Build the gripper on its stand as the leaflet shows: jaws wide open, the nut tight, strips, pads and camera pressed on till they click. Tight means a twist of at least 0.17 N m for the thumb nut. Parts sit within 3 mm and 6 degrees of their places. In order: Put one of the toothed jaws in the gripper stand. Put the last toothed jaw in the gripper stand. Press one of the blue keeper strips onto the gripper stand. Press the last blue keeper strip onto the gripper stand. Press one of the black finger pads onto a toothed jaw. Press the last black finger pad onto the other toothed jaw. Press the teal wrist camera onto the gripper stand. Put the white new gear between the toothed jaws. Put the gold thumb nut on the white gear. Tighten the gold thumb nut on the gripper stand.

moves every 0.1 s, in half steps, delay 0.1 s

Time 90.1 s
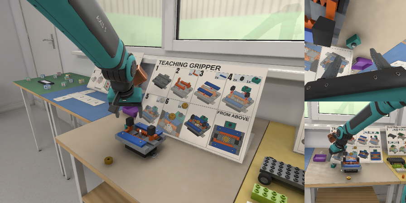C521 R478573404503588547400500506078

hold
R498498491495500503500
R498500485489502503500
R497500481485502502500
R497500479483502502500
R498500485487502501500
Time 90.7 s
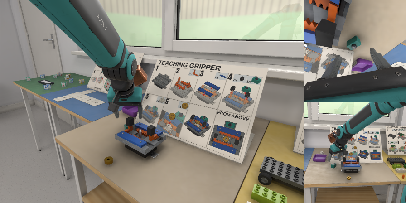C521 R478574403502590543400499507078

hold
hold
hold
hold
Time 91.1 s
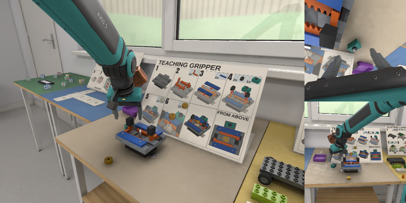C521 R478574401502592538400499507078

R501518502
R500540508498500500500
R501560513
R500564516
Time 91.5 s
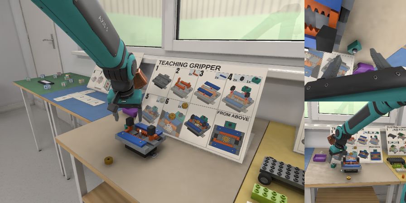C521 R478577402502593537400499507078

R501550511
R500534506
hold
hold
